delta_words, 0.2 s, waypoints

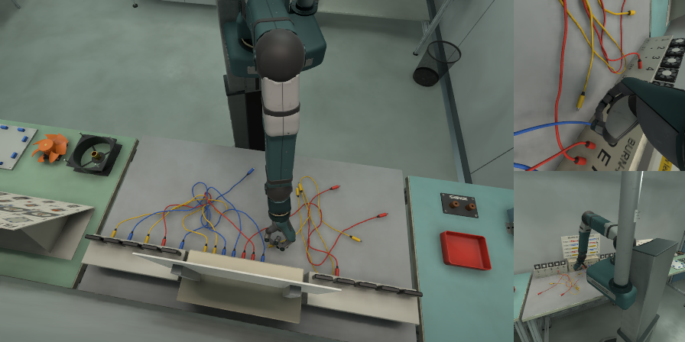R 33 890 165, -55 73 -42, 83 38 -42, 0, tips 17 40 106, 20 51 107, 6 44 68. Base. Camera 943, -1 90 44, 100 1 0

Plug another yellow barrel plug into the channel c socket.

R down 7 away 12 tipnear 4 cw 11 tipright 9t500501499i500500499m501500500 B500500500
